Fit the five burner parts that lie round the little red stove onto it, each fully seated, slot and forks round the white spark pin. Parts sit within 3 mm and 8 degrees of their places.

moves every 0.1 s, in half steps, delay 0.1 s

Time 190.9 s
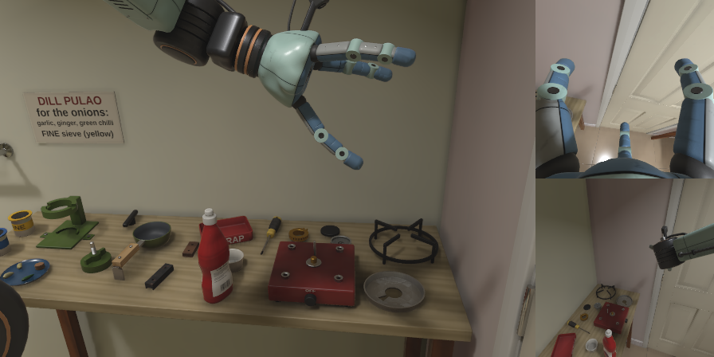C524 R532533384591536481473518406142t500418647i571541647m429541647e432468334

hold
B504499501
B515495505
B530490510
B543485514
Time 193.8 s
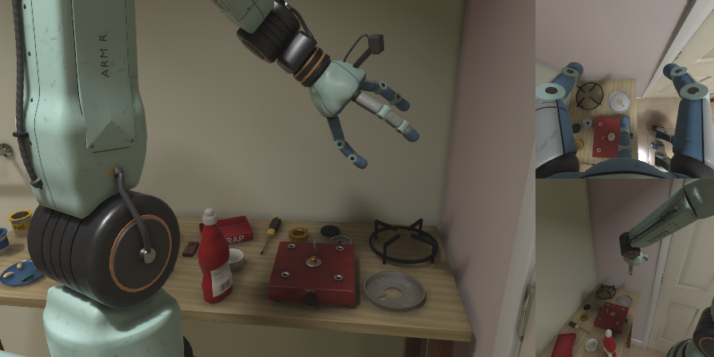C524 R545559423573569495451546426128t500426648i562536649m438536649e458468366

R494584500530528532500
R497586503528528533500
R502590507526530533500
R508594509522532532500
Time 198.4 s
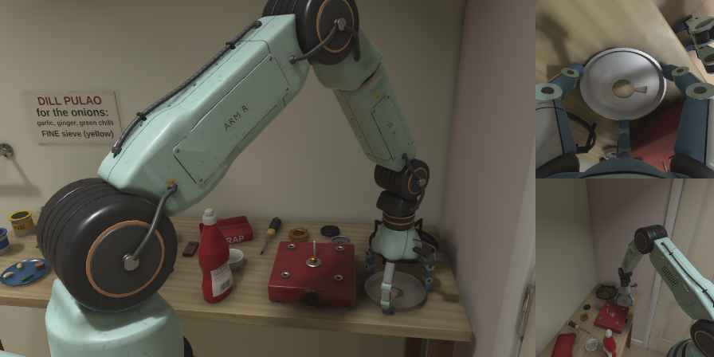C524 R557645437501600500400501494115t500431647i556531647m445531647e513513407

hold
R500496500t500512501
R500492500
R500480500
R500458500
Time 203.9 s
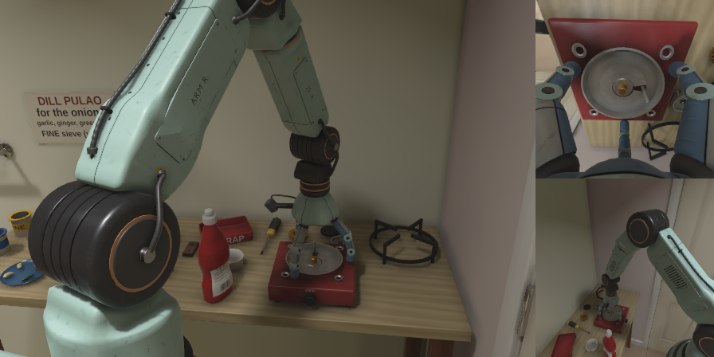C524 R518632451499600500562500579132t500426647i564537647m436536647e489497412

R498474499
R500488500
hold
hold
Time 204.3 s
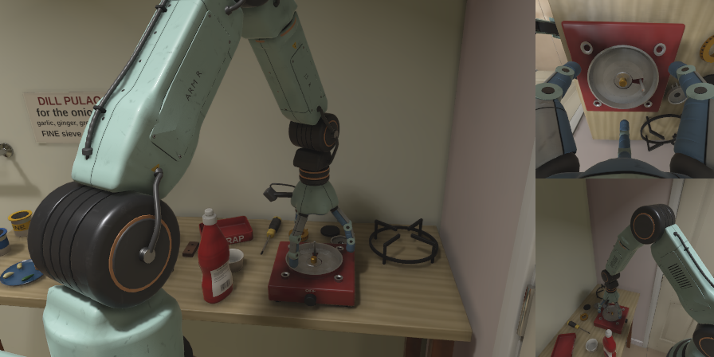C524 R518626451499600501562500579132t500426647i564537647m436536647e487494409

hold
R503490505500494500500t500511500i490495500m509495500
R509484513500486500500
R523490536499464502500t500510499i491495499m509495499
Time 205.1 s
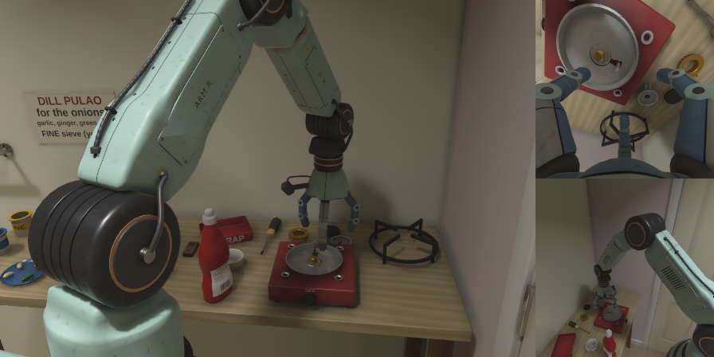C524 R527625466497600499515501599098t500440646i548528646m451528647e491500414

R551514582503416503500t500508500i490494500m510494500
R543534567503432503500t500509500i496497500m504498500
R529552548503452503500t500509500i496497500m504498500
R517548526504472501500t500509500m503498500
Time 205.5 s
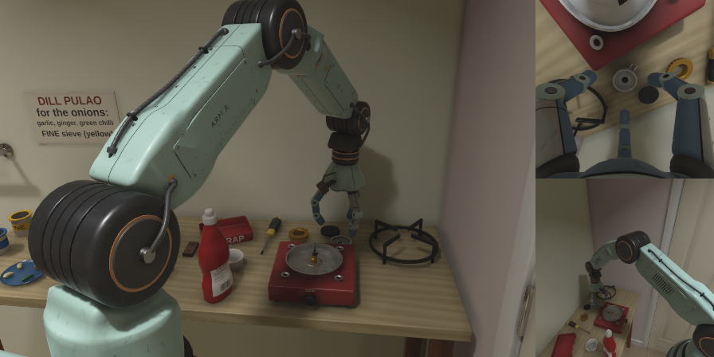C524 R536631481495600498460499591078t500449646i538522646m461523647e498517423

R506534508t500503500i494497499m506497499
R500516500t500511498i483490496m518490496
Rt500504500i495498500m505497500
R500500500t500502500i504503501m496502501
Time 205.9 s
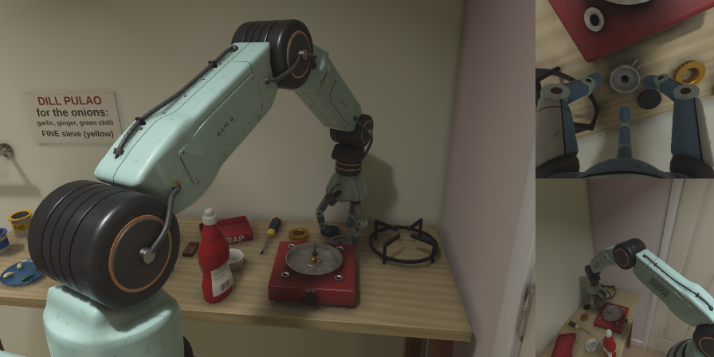C524 R538637484494600499452498588055t500459646i528516645m471517645e500525426

Rt500498501
hold
R500502500t500498500i504502500m496502500
R499508502t500498500
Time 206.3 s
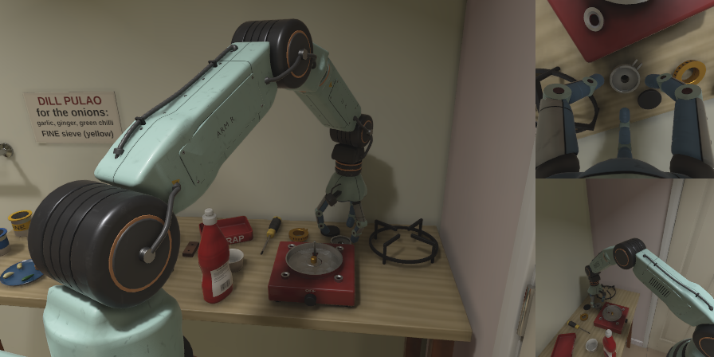C524 R538637484495600499452498588066t500458646i535521646m464520647e500525426

R499514502
R500512500
hold
hold
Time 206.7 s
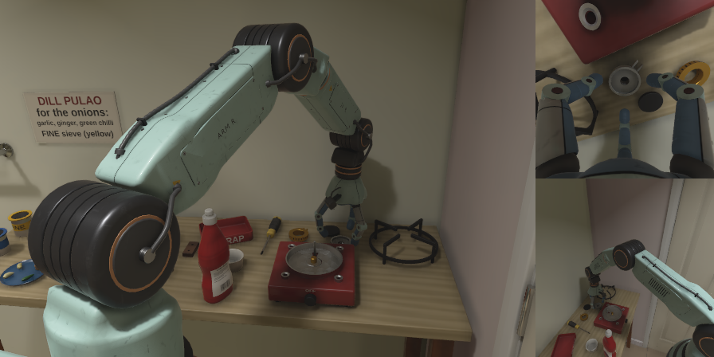C524 R538639484495600499452498588070t500457646i537522646m463521646e500526426

hold
R498510501
R498520501
R500520500500502500500
R500516500
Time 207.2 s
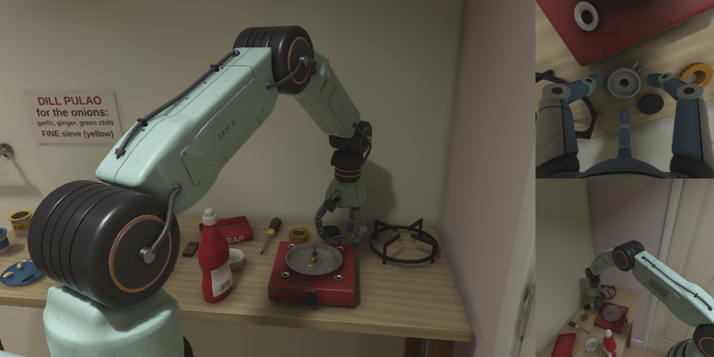C524 R537641484495600499452498588070t500457646i537522646m463521646e500527427

hold
hold
R500500500
hold
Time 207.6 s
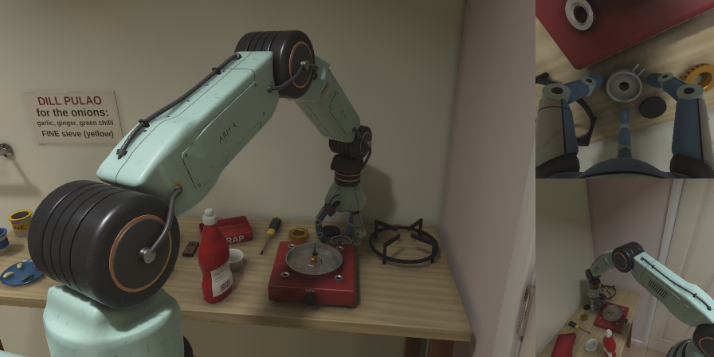C524 R537643484495600499453498588070t500457646i537522646m463521646e501529427

Rt500506500i495497500m505497500
Rt500512500i490494500m510494500
Rt500512500i490494500m510494500
Rt500512500i490494500m510494500
Rt500501500i498498500m501500500
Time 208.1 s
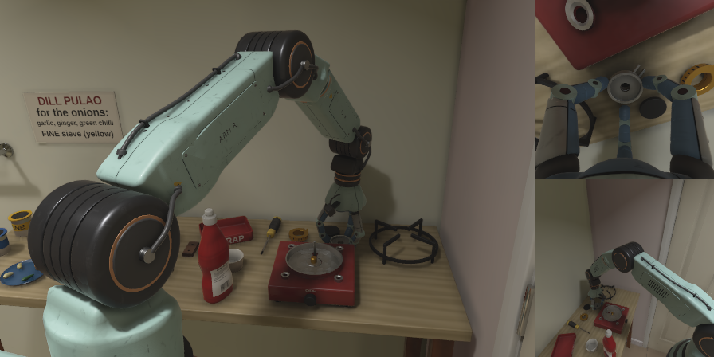C524 R537643484495600499453498588052t500466647i530518647m471516647e501529427

Rt500503498i494495497m504498498
Rt500507496i490491495m507496496
Rt500509496i489491495m509495496
Rt500511497i490490496m508495497
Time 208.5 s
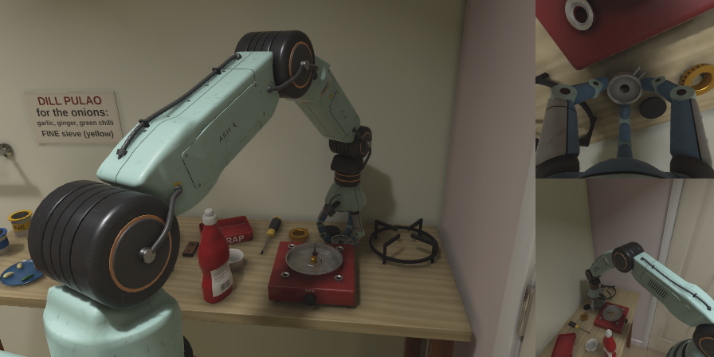C524 R537643484495600499453498588045t500467646i527518646m477513644e501529427

Rm505497499
hold
Ri491489497
hold
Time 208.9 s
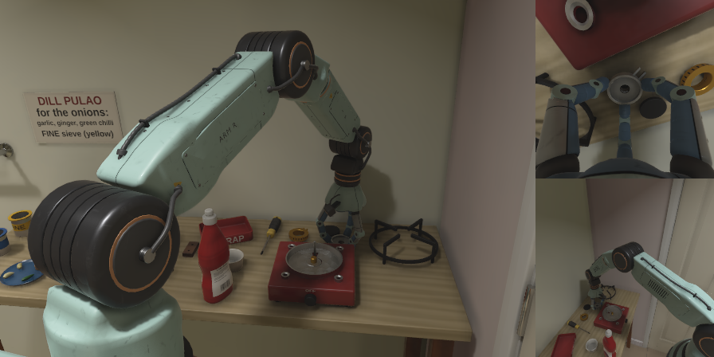C524 R537643484495600499453498588044t500467646i527518646m478513644e501529427

R500496500
R500490500
R500474500
R497456495500508500500i490488496
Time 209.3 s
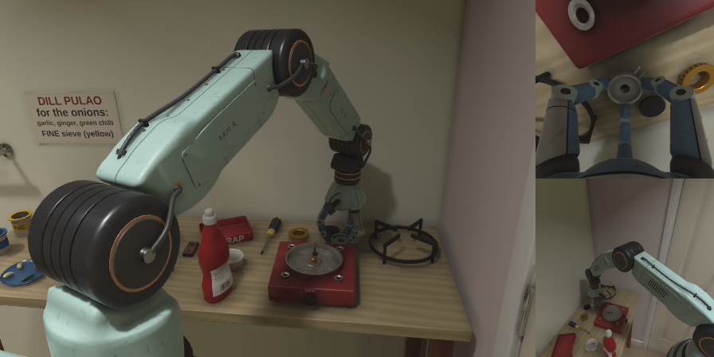C524 R537642484495600499453498588044t500467646i528518646m479513644e501528427

R491442483499534498500
R482440470497558497500
R476450462499574498500
R475466457499582498500
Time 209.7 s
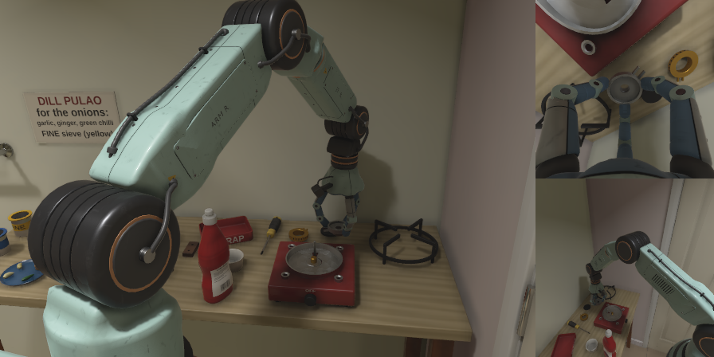C524 R535630479496600500483499598044t500467646i528517646m479513644e498517423

R475474457498584499500i491488495
R475474459498582499500
R475474457501584498500
R475474457501584498500
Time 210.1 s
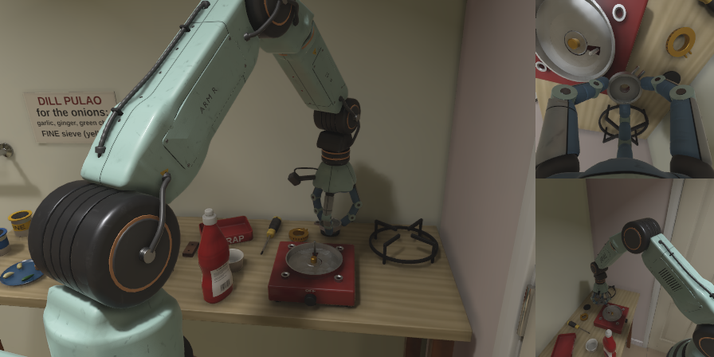C524 R529624470498600502545499589044t500467646i528517646m479512644e493505417

R475474457500584500500
R475476457500584500500
R475476457502584501500
R475478457502582501500
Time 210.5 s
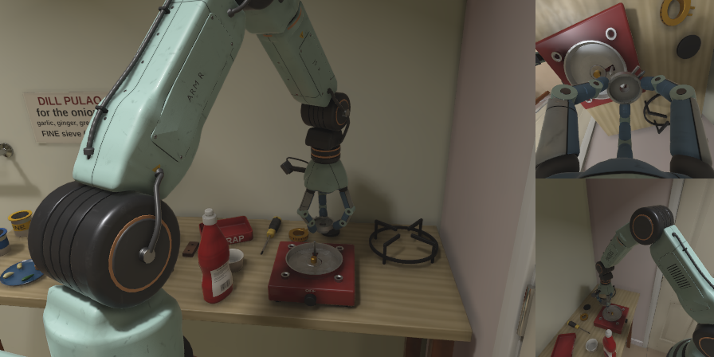C524 R524618460501600504589498545044t500467646i528516646m479512644e488495410

R475498457502570501500i491488496m503497498
R475518457501556502500
R482524470499532502500
R491522483500512500500m502497499
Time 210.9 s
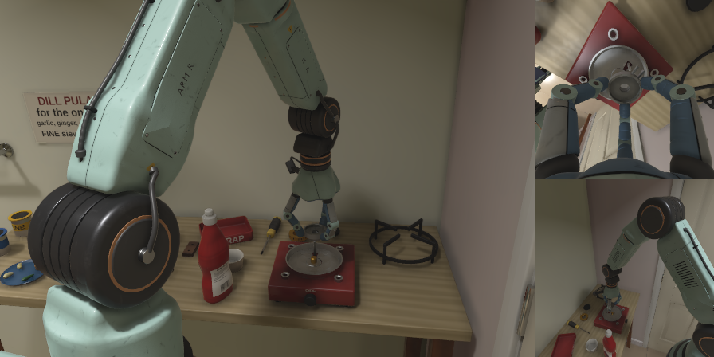C524 R519619451502600505600498498044t500467646i529516646m479512644e485489404

R496514493
hold
hold
R501506498
R499514496499500502500
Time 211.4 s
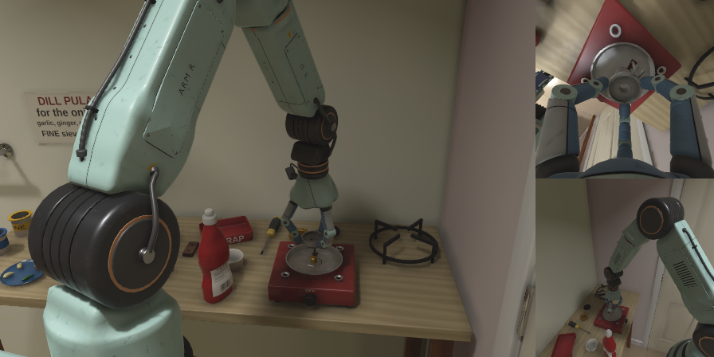C524 R518621450502600505600498496044t500467646i529516646m479512644e485489405

R501526496
R501534498501502502500
R500528500m501497499
R500520500500500500500
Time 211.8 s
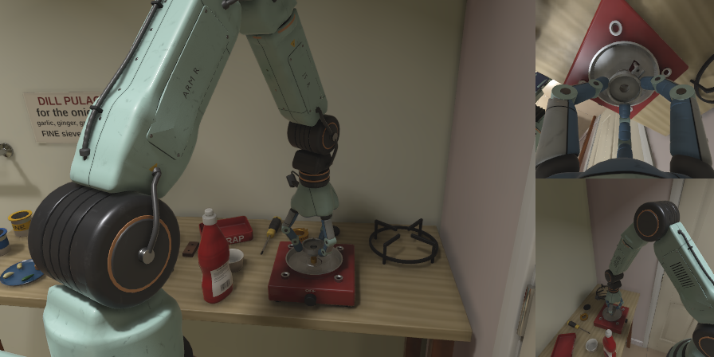C524 R518626449501600505600500495044t500467646i529516646m479512644e487492407

R500516500
R500514500
R500510500
R500506500
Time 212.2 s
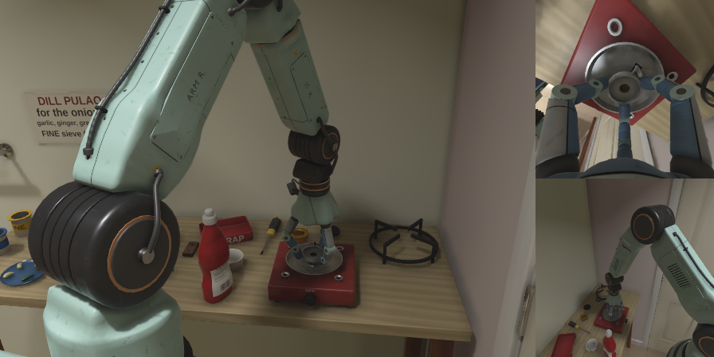C524 R518630449501600505600500495044t500467646i529516646m479512644e489495409

hold
hold
Rt500506499i495494499m501499500
Rt500501500i499500500m500500501
Rt500498500i502501500m498501500
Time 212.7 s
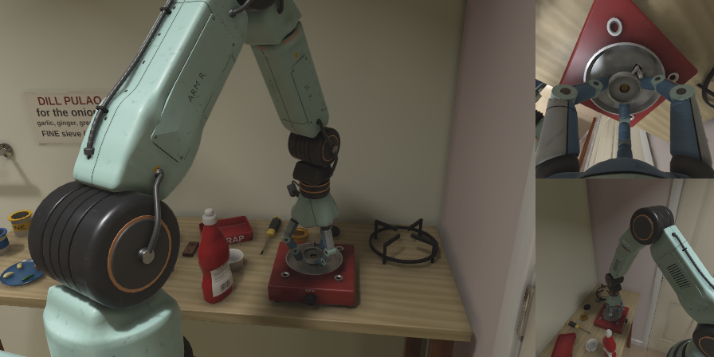C524 R518631449501600505600500495045t500467646i529516646m479512644e489495409

Rt500496500i504502500m496502500
Rt500492500i508503500m489506501
Rt500492500i507504500m489507502
Rt500496500i504502500m490506502
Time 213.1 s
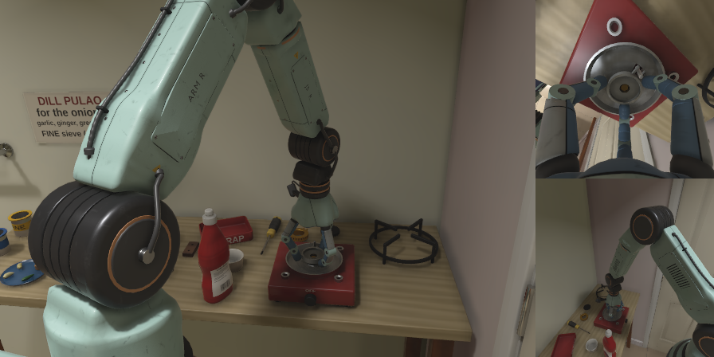C524 R518631449501600505600500495054t500462647i532518646m474514645e489495409

Ri501501500m494504501
R500494500
R500480500
R498458506500496500500
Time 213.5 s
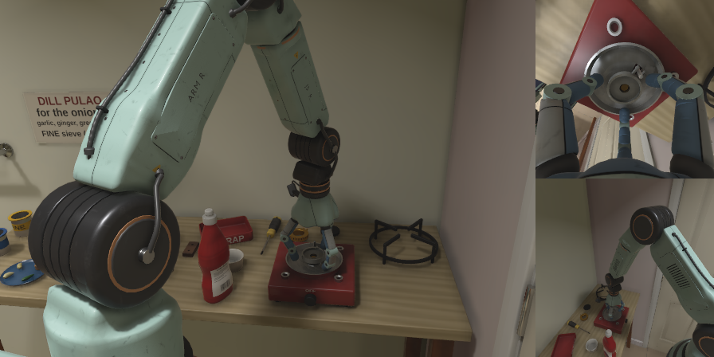C524 R518631449501600505600500495067t500458647i536521646m465520646e489495409

R497436516500492500500
R496446543498480499500
R492482577496462499500
R488518597496450499500
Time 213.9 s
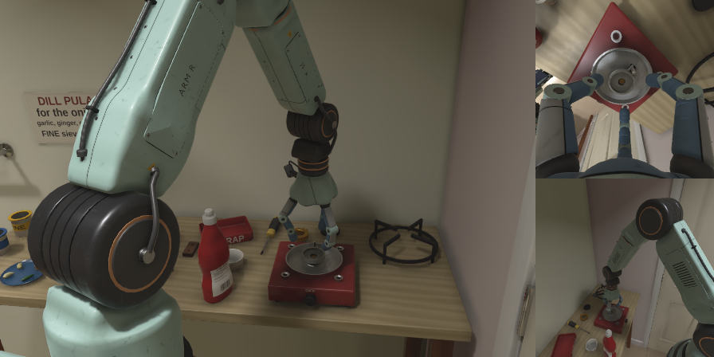C524 R517620454501600505600499503067t500458647i536521646m464520646e485490406

R487538600498450499500
R487546598498452499500
R487548598498450499500
R488548595498452499500
